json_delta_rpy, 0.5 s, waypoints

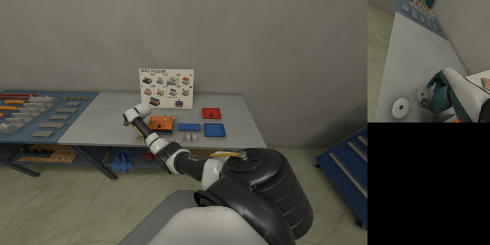R 658 -195 46, 0 0 -100, 98 18 0, 15, tips 15 25 124, 15 69 125, 6 43 74, -10 40 66, -21 39 60. Base. Head -43 47. Camera 53 -57 675, 50 -46 -73, -68 -74 0

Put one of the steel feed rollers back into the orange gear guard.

{"arm": {"position": {"x": 0.5, "y": 0.5, "z": -5.7}, "rotation": {"roll": 0.2, "pitch": -0.3, "yaw": 0.1}, "grip": 0.27, "thumb": {"thumb_x": 0.0, "thumb_y": -8.0, "thumb_z": 0.0}, "index": {"index_x": -1.0, "index_y": 7.0, "index_z": 0.0}, "middle": {"middle_x": -0.1, "middle_y": 0.1, "middle_z": 0.3}, "ring": {"ring_x": 0.0, "ring_y": 0.1, "ring_z": 0.1}, "little": {"little_x": 0.2, "little_y": 0.0, "little_z": 0.0}}, "base": {"forward": -0.1, "left": 0.1, "turn_left": 0.0}}
